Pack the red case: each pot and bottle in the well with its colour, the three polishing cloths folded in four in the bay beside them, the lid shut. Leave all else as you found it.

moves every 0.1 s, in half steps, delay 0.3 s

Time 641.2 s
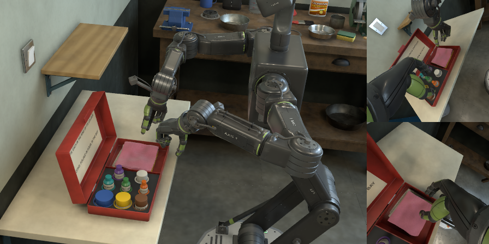C532 R479749639472591470506533594049t515515624i524579625m506579625r490540566l479539560e512693700 L503727577494600506571509430041t515481624i523426625m506425625r490460566l479461560e588688520

Re501510498
hold
hold
hold
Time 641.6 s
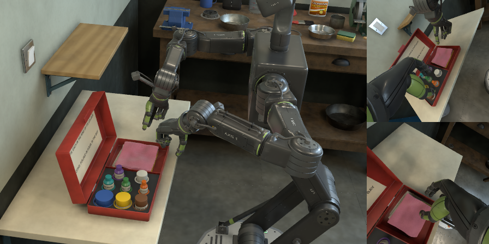C532 R479747641471590469506534594049t515515624i524579625m506579625r490540566l479539560e512692704 L503727577494600506571509430041t515481624i523426625m506425625r490460566l479461560e588688520

Lt500503501i500495501m500498501r500500501
Lt500513502i499488502m500490502r500501513l501502505
Lt500521501i498477501m499481502r498489539l501500525
Lt501523499i498477499m498476500r497456552l497476545
Lt500518497m498482499r497440539l492442537
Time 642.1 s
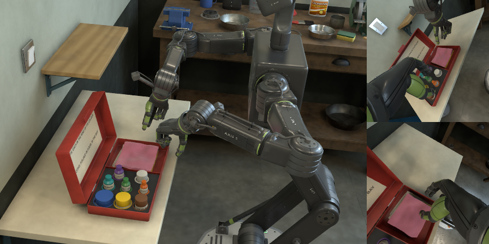C532 R479748641470590469506534594049t515515624i524579625m506579625r490540566l479539560e512693704 L503727577494600506571509430042t515482624i523425625m506425625r490460566l479461560e588688520

Li499492497m499487498r500452514l492439514
Lr501477501l496464498
Lr500488498l500487495
R503498503t500499500i500501500m500501500 Lt500499500i500497499m500501500r500494499l501497499
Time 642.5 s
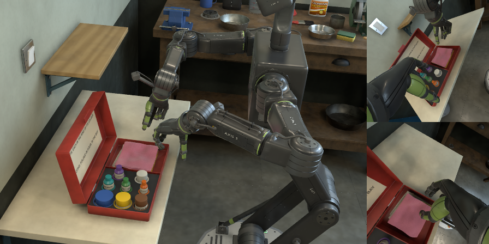C532 R479748641470590469506534594049t515515624i524579625m506579625r490540566l479539560e512693704 L503727577494600506571509430094t515508624i521398626m504400626r487421622l475436607e588688520

R506496508498500499500 L497494505500498500500t500499500r500497499l501498499
R507496514496500499500t500499500 L490488508500496500500t500498501i500499500m500503500r500501499
R508494523494500500500e498484529 L480482511498494499500
R513492530491498502500t500499500i500501500m500501500e498476545 L469476514499492498500t500498501i500499500m499500500r500502500l500501501
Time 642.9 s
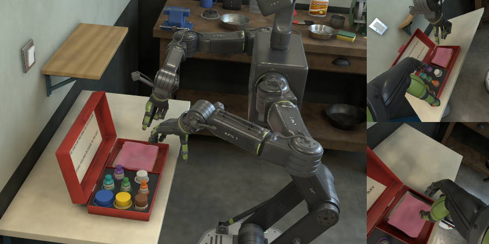C532 R479748641470590469506534594050t515515624i524579625m506579625r490540566l479539560e512693704 L503727577494600506571509430096t515511623i521398625m504394625r488395622l472398604e588688520

R518490540489498501500e501484558 L460470518499488498500i500501500m500502500r500502500
R520490547487498501500t500499500m500501500e505494568 L455466521499486498500t500498500i500503500m500503500r500503500l500502501
R520492549485498500500t500499500 L454466523498486499500t500494501i500501500m500502500
R520492549485498500500t500499500i500501500m500501500 L454466523498486499500t500497500m500503500r500502500l500501500
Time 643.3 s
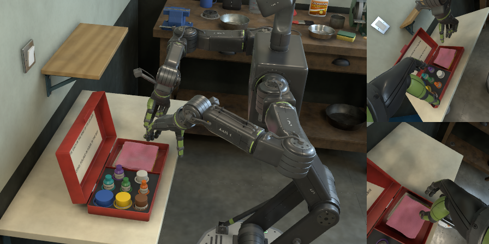C532 R480747644470589466505537593051t515514624i524580625m506580625r490540566l479539560e511691710 L500724578494600506573508432096t515510624i521397625m504397625r488396621l472398603e581689519

R522490549488498499500t500499500 L454466523498486499500t500499500i501497499
R520490547488498499500t500499500i500501500 L453464520499486498500t500499500m500503500r500503500l499500500
R520490547485498500500 L453464520499488498500t500499500l499498499
R520492547485498500500t500499500i500501500m500501500 L453466522500488500500t500498500i500496498m500502500r500502500l499498499
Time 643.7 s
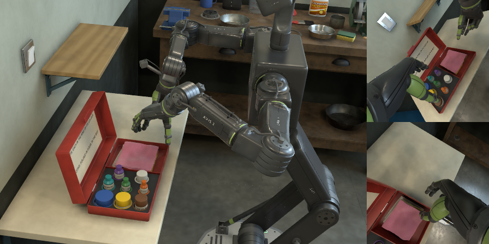C532 R484745653470585457504546589053t515513624i524581625m506581625r490540566l479539560e513690726 L490718582495600504580506440089t515505625i520404627m504399625r488399621l473401605e567688520

R521496545485498500500 L453468522498486499500i500496498r500501500
R522500541484498500500t500499500 L453468522499486498500t500498500i500493498r500502500l500498499
R524502542484498500500 L452474524498488499500t500491501i500497499m500503500
R523502539484498500500t500499500i500501500m500501500 L450482524498490499500t500499500i500497498m500502500l499498499
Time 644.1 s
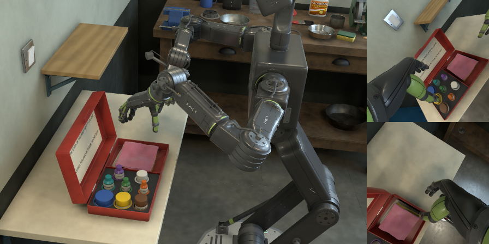C532 R489743664471580447502556583055t515512624i524582625m506582625r490540566l479539560e519691741 L478710587497600503586504449085t515503625i521405627m504402625r488402621l473405607e553688524

R523504539482498499500 L446490525500492500500
R523504537481498501500 L443496526500494500500t500503499i500496498m500501500r500501500l499499500
R523504537481498501500 L443500528498494499500i500496498e451492536
R523504539482498499500t500499500i500501500 L443502528498494499500i500501498m500501500r500502500e452492539
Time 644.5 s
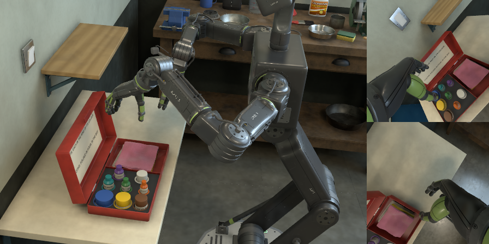C532 R493743672472573437502566575056t515511624i524582625m506583625r490540566l479539560e527694754 L467705592498600502590502457078t515498625i521405627m504405625r488404621l473405607e540686530

R524506540482498499500 L443502528500494500500t500495501i500494499m500502500e454492541
R525506538484498500500m500501500 L443502526500494500500t500499500i500495498l500501500
R523506537484498500500 L445500527499494502500i500500499m500501500
R523504537482498499500t500499500 L443502526499494502500t500501499i500508499m500501500r500501500
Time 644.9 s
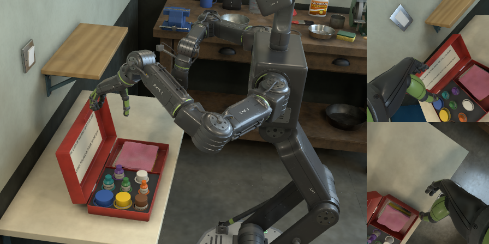C532 R497744680473563427501576565058t515511624i524583625m506583625r490540566l479539560e538698767 L454705597499600501592501461081t515501624i521405627m504406625r488405621l472405607e529684538

R525506538482498499500 L441504526498494499500t500495500i500495499m500502500
R524506535483498502500 L443502526498494499500t500499500i501494498m500501500
R521504530485498500500 L450502524499494502500t500501500i500499498
R518504526486498498500 L459502520499496502500i500508499m500499500
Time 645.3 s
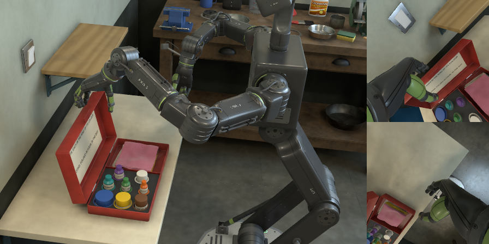C532 R502745688474553419500584555059t515510624i524584625m506584625r490540566l479539560e553700777 L441706603500600501594501465078t515499624i520406628m504407625r488406621l472406607e520683548

R512502518490500499500 L470500511500496500500t500494500i500498499m500501500
R507500512494500500500 L481498507t500501500i500497500m500499500
L493498502t500502500i500503500
R504498501 Li500506500m500499500
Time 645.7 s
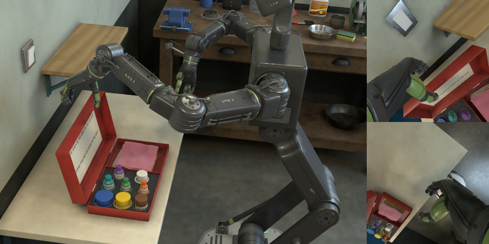C532 R506746694475543413500590545060t515509624i524584625m506584625r490540566l479539560e566700783 L430707608500600500595500469077t515498624i521406626m504408625r488407621l472406607e512682558

hold
L502498499
hold
hold
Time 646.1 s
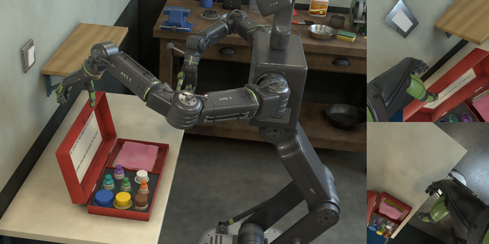C532 R507746696475541412500591542060t515509624i524584625m506584625r490540566l479539560e569699784 L427707609500600500595500470076t515498624i521407626m504407625r488407621l472406607e511682561

R501500498 L502498499
R501500496
hold
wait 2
L504500499
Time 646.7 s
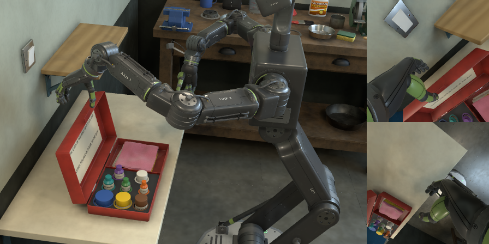C532 R507747696475541412500591542060t515509624i524584625m506584625r490540566l479539560e569699784 L427707609500600500595500470076t515499624i521408626m504407625r488407621l472406607e511682561

L504504499
L505510497
L505516497
L504522499
L506524500t500499500m500501500r500501500l500501501
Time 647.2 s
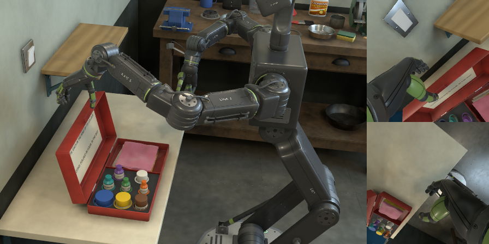C532 R507747695475541412500591542060t515509624i524584625m506584625r490540566l479539560e569699784 L427708609500600500595500470076t515499624i521408626m504407625r488407621l472406607e511683561

L507526498e505508491
L507526498i500499500r500502500
L506524500t500494500i500502500m500501500
L506524500t500498500i500503500m500502500r500502500l500502501
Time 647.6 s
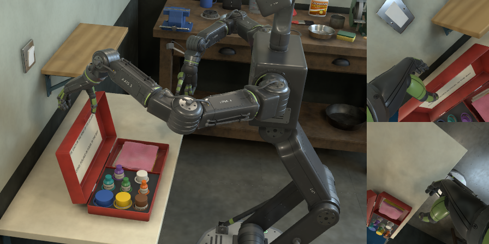C532 R507747695475541412500591542060t515509624i524584625m506584625r490540566l479539560e569699784 L428713609500600500595500470076t515498624i521408626m504408625r488407621l472406607e511685559

L505520497t500493500i500502500m500502500
L505518497t500499500i500503500m500503500r500503500l500503501
L504518499t500494500i500502500m500502500
L504518499t500499500i500503500m500504500r500504500l501503501
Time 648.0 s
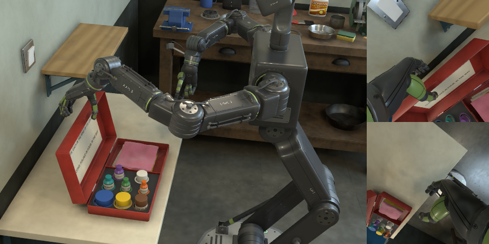C532 R507747695475541412500591542060t515509624i524584625m506584625r490540566l479539560e569699784 L429719608500600500595500470070t515495624i521410626m504409625r488409621l472408608e512687557

L504516499t500496500i500501500m500501500
L504512499t500490500i500504500m500503500r500504500l500504500
L504508501t500499500m500503500
L502506501t500501500i500504500m500505500r499504500l500503499
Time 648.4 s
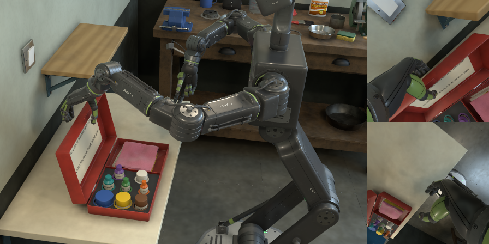C532 R507747695475541412500591542060t515509624i524584625m506584625r490540566l479539560e569699784 L429723608500600500595500470063t515490624i521412626m504412625r488412621l472410609e513689556

Lt500501500i501500500m500501500
L502502499t500493500i500502500r500503500l500503500
Lt500498500i500504500m500504500r500503500
L502502499t500495500m500503500
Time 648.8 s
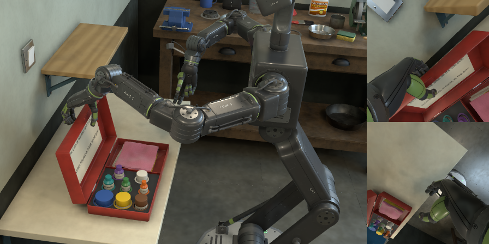C532 R507747695475541412500591542060t515509624i524584625m506584625r490540566l479539560e569699784 L429726608500600500595500470056t515487624i521417626m504417625r487417621l473416609e513691556

Lt500502500m500504500
L502500501
Lm500501500
hold
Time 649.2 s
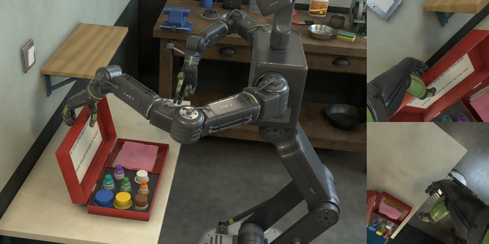C532 R507747695475541412500591542060t515509624i524584625m506584625r490540566l479539560e569699784 L429726608500600500595500470048t515483624i521420626m504419625r487420621l472418609e513691556

L502498499t500501500
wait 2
L507496498499500502500
L511496497501500504500
L518494496503500505500
L524492496502500507500
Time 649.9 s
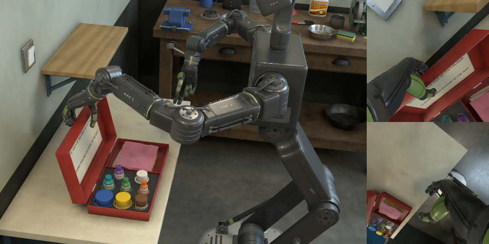C532 R507747695475541412500591542060t515509624i524584625m506584625r490540566l479539560e569699784 L429726608500600500595500470050t515485624i521420626m504421625r487420621l472418609e513691556

L532490496502500509500
L538488496503500511500i500502500
L541490494505500512500i500503499
L539492494503500511500
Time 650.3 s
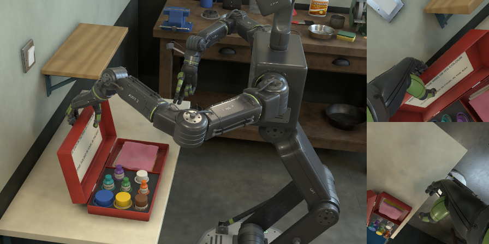C532 R507747695475541412500591542060t515509624i524584625m506584625r490540566l479539560e569699784 L433726608496600501595505470051t515485624i521419626m504421625r487420621l472418609e516692552

L539494494503500511500e529498469
L538496496503500511500i500503500
L539496494503500511500
L537498493503502511500
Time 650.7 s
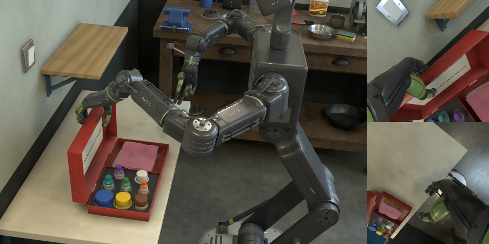C532 R507747695475541412500591542060t515509624i524584625m506584625r490540566l479539560e569699784 L440724607487599504595514470050t515485624i521420625m504421625r487420621l472418609e522693544

L537500493506502510500
L536502495506500510500t500501500i501501500r500499500
L536502495503500511500i501500500
L536502495503500511500i500499500m500499500l500499500
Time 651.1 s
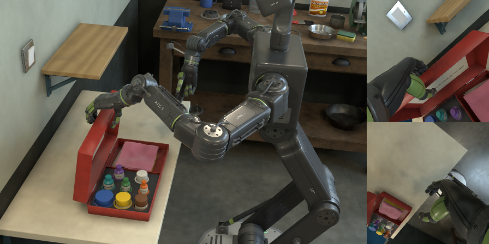C532 R507747695475541412500591542060t515509624i524584625m506584625r490540566l479539560e569699784 L448724606478597507593523470050t515485624i521422625m504421625r487420621l472418609e529693538

L536504495503500511500
L536506495503500511500t500501500i500499500m500499500r500499500l500499500
L535506495503500511500i500499500m500499500
L535508495503500511500t500502500i500498500m500499500r500499500l500499500
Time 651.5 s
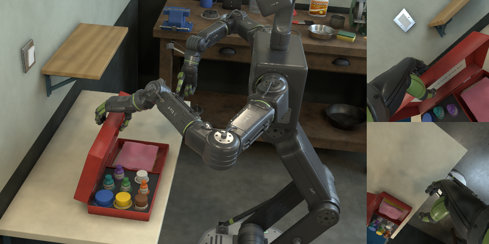C532 R507747695475541412500591542060t515509624i524584625m506584625r490540566l479539560e569699784 L454724605471595509591530471051t515486624i522421625m504421625r487420621l472418609e537695532

L535510495504500509500t500501500
L534510497504500509500t500501500m500499500r500499500l500499500
L534512497503500511500t500501500
L532514496503502511500i500499500m500498500r500498500l500499500
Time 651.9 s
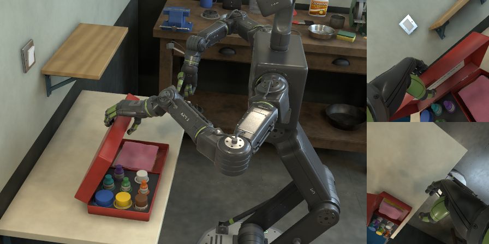C532 R507747695475541412500591542060t515509624i524584625m506584625r490540566l479539560e569699784 L462726604462592512588540473054t515487624i521419625m504419625r487419621l472417609e544696528

L533516494503500511500t500501500m500499500
L533516494504500509500t500502500i500498500m500499500l500498500
L532516496504500509500m500499500
L530518496501500511500m500498500r500499500
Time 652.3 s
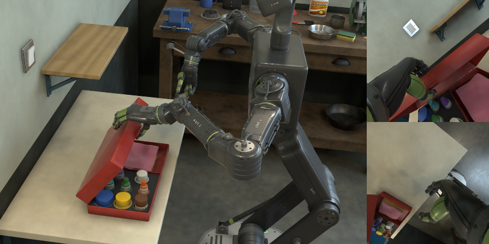C532 R507747695475541412500591542060t515509624i524584625m506584625r490540566l479539560e569699784 L468729603455588514584547473056t515488624i521418625m504418625r487417621l472415609e551697525

L530520498501500511500t500501500
L530520498504500509500t500502500i500498500m500498500r500498500l501499500
L528522495504500509500
L526522497504502509500t500502500i500498500m500498500r500498500
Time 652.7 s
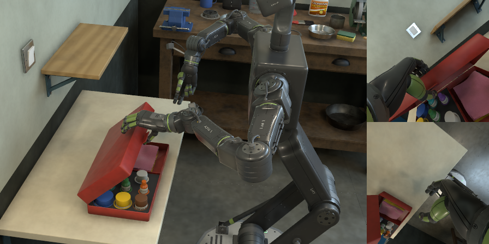C532 R507747695475541412500591542060t515509624i524584625m506584625r490540566l479539560e569699784 L474733602448584516580554475059t515491624i521417625m504416625r487416621l472414609e558697523

L526524497502500509500l500499500
L526526497502500509500t500502500i500498500m500498500r500498500
L523524498502500509500
L521524498502500509500t501502500i500498500m500498500r500498500
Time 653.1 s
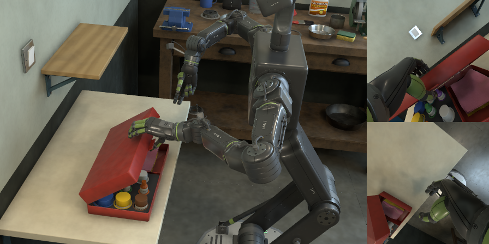C532 R507747695475541412500591542060t515509624i524584625m506584625r490540566l479539560e569699784 L480738602443580519576560476064t515493624i521415625m504414625r487414621l473413609e562696522

L517524498502500507500
L515524498502500507500i500498500m500498500r500498500l500499500
L513520497
L513520499501500504500t500501500i500498500m500498500r500497500l500497499
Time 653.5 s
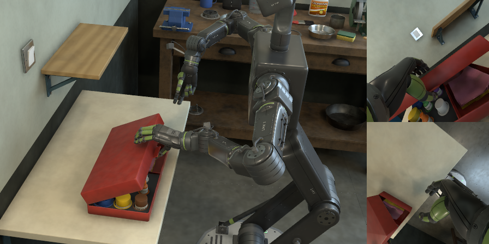C532 R507747695475541412500591542060t515509624i524584625m506584625r490540566l479539560e569699784 L484743601437576519572566478069t515497624i521413625m504412625r487412621l473412609e564697521

L513518499501500504500t499500500l500497499
L511520499501500504500t499501500i500498500m500498500r501498500l500496499
L511520499501502504500
L508518500501500504500t499499500r500499500
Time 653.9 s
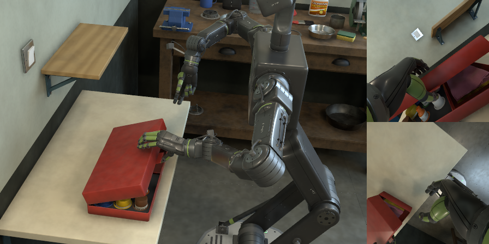C532 R507747695475541412500591542060t515509624i524584625m506584625r490540566l479539560e569699784 L487748601434573520569569478074t516499624i521410625m504410625r487410621l472409609e564699521

L508518500501500504500
L508514500t499498501
L506510500501500502500t500497501
L504504499
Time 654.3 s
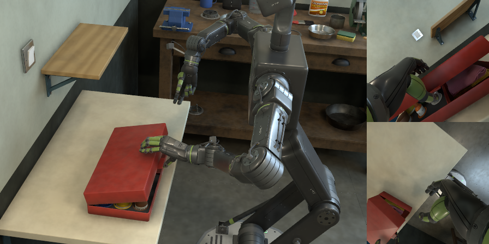C532 R507747695475541412500591542060t515509624i524584625m506584625r490540566l479539560e569699784 L488752600432571521567571479076t515500624i521409625m504409625r488408621l473408608e564701522

Lt500496500
hold
hold
hold
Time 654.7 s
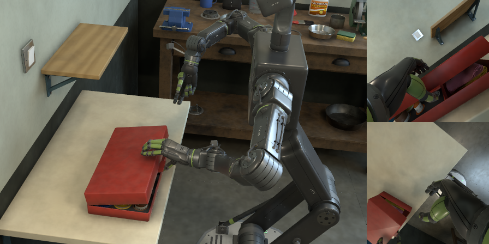C532 R507747695475541412500591542060t515509624i524584625m506584625r490540566l479539560e569699784 L489755600431569522566572479076t515499625i521409625m504409625r487408621l473408608e563703522

L502500501i500498500m500499500r500499500l500498499
L502502501t500500501i500497500m500497500r500498500l500497499
L502504501499500502500
L504508501t500501500i499498500m500498500r500498500l499496499
L504510499501500502500m500499500
L504512499501500502500t501500500i500499500m500498500r500498500l500498499
L504512501501500502500
